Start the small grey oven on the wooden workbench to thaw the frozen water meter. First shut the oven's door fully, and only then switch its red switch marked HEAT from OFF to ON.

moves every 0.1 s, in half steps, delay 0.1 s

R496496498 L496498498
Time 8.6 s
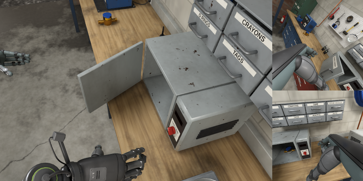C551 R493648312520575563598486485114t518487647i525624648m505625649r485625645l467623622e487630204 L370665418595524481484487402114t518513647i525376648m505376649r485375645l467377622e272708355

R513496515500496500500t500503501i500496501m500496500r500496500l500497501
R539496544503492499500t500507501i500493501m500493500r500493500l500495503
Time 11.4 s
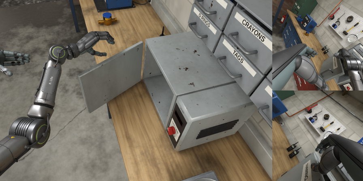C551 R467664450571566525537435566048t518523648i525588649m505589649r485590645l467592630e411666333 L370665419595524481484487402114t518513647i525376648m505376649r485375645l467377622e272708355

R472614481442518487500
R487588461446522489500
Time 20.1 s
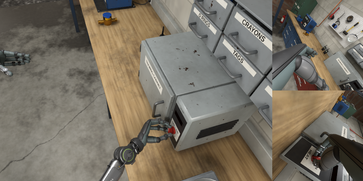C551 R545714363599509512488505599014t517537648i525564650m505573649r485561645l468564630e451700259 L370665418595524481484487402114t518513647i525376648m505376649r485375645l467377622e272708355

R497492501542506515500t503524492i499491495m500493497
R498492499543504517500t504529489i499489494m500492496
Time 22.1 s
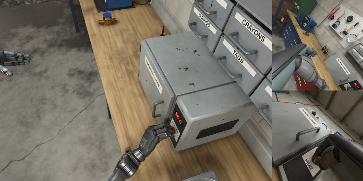C551 R545713363590521538497415553009t518541647i524565649m505571649r485563645l468565630e449700262 L370665418595524481484487402114t518513647i525376648m505376649r485375645l467377622e272708355

R496496498494500499500t500516495i500489496m500496498
R495496498486500498500t500505499i500496499m500499500
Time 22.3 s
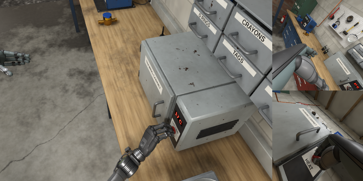C551 R545713363590521538497415553009t518541647i524565649m505571649r485563645l468565630e449700262 L370665419595524481484487402114t518513647i525376648m505376649r485375645l467377622e272708355

R491496496478500495500t500499500i500501500m500501500
R486496496476500494500r500501500l500501500
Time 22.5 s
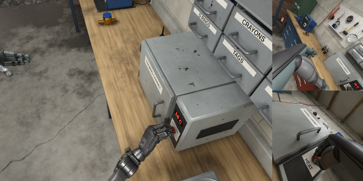C551 R545713363590522537497417556011t518540648i525566650m505571649r485563645l468565630e449701261 L370665418595524481484487402114t518513647i525376648m505376649r485375645l467377622e272708355

R477496492475498493500t500499500m500501500r500502500l500502500
R465496491478498495500i500500499m500502500
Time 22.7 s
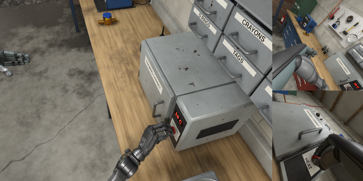C551 R544713363591523535495422562013t518540648i524568650m505572649r485563645l468565630e449701259 L370665418595524481484487402114t518513647i525376648m505376649r485375645l467377622e272708355

R444498488484494497500t500497500i500502500m500504500r500504500l500504500
R424500490493492501500t500494500i500508500m500507500r500508500l500508500
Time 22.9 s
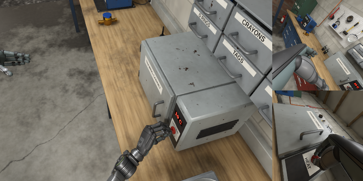C551 R542713362591523534494426567013t518539648i524567649m505573649r485565645l468567630e448702256 L370665419595524481484487402114t518513647i525376648m505376649r485375645l467377622e272708355

R404498489502490505500t500491500i500513500m500509500r500512500l498513500
R390498490507490510500t500490500i500514500m500510500r500515500l500511500
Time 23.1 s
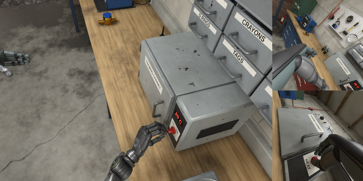C551 R536714361590525536493427568022t518535648i524572649m505578649r485570645l467572630e446704252 L370665418595524481484487402114t518513647i525376648m505376649r485375645l467377622e272708355

R389494489510490511500t500489500i500513500m500511500l499515500
R393492489512492512500t500489500i500512500m499511500r500511500l500515500
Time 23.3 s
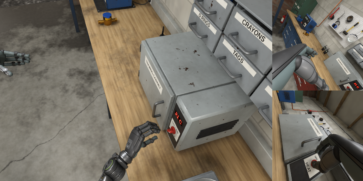C551 R527714360588526539493426567036t518529648i524581649m505584649r485580645l467580630e441708248 L370665418595524481484487402114t518513647i525376648m505376649r485375645l467377622e272708355

R406490490512494512500t500488500i501511500m499511500r500512500l501513500
R419488490512496512500t500488500i501511500m500511500r500513500l501513500
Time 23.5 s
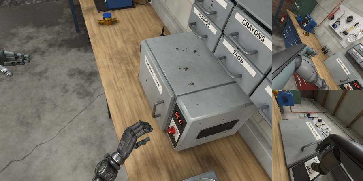C551 R518714360586528542494423564050t518522648i524589649m505592649r485586645l466591630e436711245 L370665418595524481484487402114t518513647i525376648m505376649r485375645l467377622e272708355

R438488492508498510500t500491500i500509500m500508500r500512500l501506500
R455488493506498507500m500504500l500505500
